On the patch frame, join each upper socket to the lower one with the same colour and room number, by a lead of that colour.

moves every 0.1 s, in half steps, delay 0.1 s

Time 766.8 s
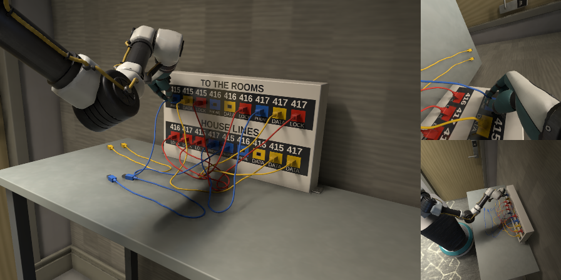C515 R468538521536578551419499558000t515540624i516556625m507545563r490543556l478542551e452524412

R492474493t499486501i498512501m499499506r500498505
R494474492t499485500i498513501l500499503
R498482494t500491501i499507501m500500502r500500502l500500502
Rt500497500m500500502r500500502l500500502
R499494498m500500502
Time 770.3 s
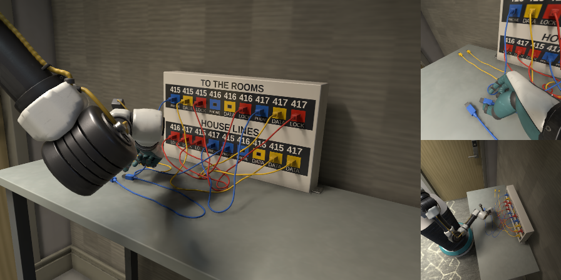C515 R448580477446581523539500592015t515526625i515568626m506543574r490540566l479539560e461534363

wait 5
R498498501
hold
hold
hold
R497514505500498500500
R498532510500496500500
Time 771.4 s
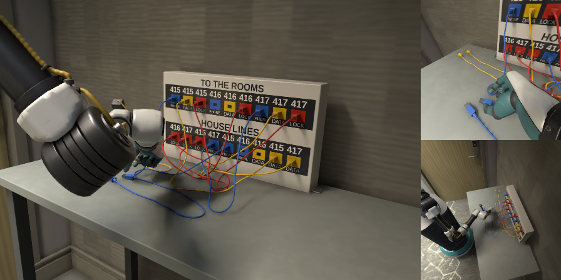C515 R448580478446581524540500592015t515526625i515568626m506543574r490540566l479539560e460534363

R498536507500496500500
R498530501
R497516500
hold
hold
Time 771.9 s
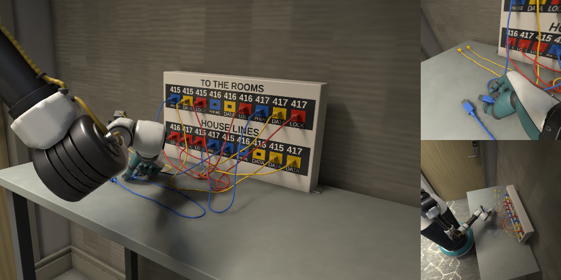C515 R448588479445581523538500593015t515526625i515568626m506543574r490540566l479539560e456538365

Rt500506500i500494500
hold
Ri500494500
Rt499505500i500493500
Rt499505500i501494500
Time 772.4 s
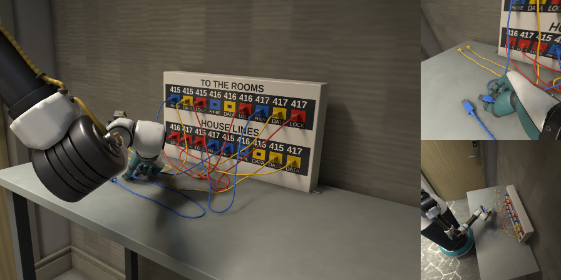C515 R448588479445581522538500592007t516531625i516563626m506543574r490540566l479539560e456538366

Rt499505500i501493500
Rt499506498i501493498
Rt500514496i502484495m500500498r500500498l500501498
Rt501522492i504477491m500500497r500500497l501500497
Rm500500497
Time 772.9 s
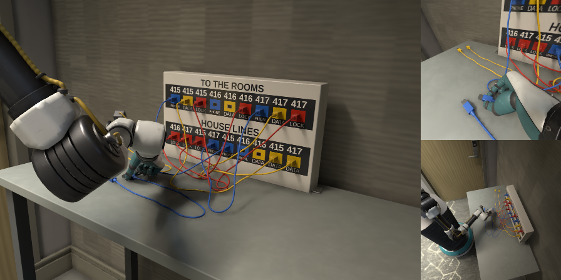C515 R448588479446581523538500592003t516533625i516558626m506543574r490540565l479539560e456538366

R498494501t501524491i504477490m500500497r500500497l501500497
R499472498m500500497r500500497
R499448496497502500500t501521493i503480492m500500497l500500497
R503442487493510498500t501514496i500486495m500500497r500500497l500500498
R505450481490518498500i501487495m500500497l500500498
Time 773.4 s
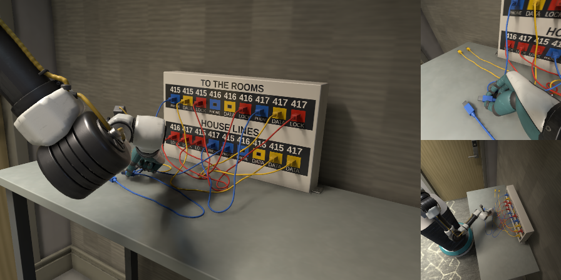C515 R448583478446581522539501592001t514534625i517557626m506543569r490540561l479539555e459535364

R509462472487526497500t503516495i503485494m500500497r500501497l500501498
R516466472485534497500t503518494i503482493m500500497l500501498
R524472473486542496500t503516495i502484494m500500497
R531476475488548494500t503518495i503483494m500501498r499501499l500501499
R537480473491552495500t503520494i503481493m500501498l500501499
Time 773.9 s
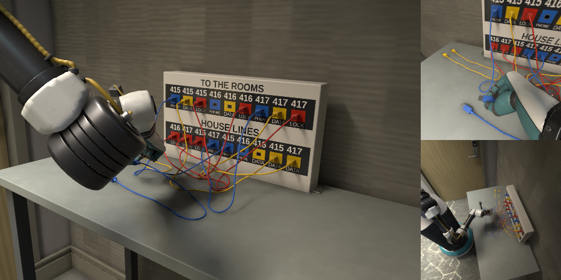C515 R453574472454585526561509579002t514533625i516558626m506544564r490541557l479540552e465530359

R539482471493554495500t503522493i504479492r499501499
R539484471495554494500t503523492i503476490r500501499l500501499
R541484472496556495500
R541486472499556496500t507521492i494477489r500501499
R543486470502556496500t512520493i497477490
